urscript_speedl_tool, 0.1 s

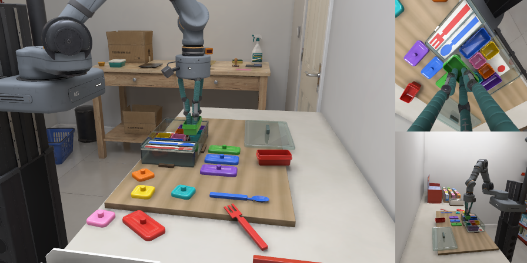R -14 296 954, -1 100 0, -98 -1 17, 18. Base. Camera 409, 0 33 95, 100 0 0

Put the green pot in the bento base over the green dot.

speedl(in_tool([0.004, 0.000, 0.117, -0.01, -0.03, -0.04]), a=5)
rq_move(220)
set_base([0.000, 0.000, 0.00])
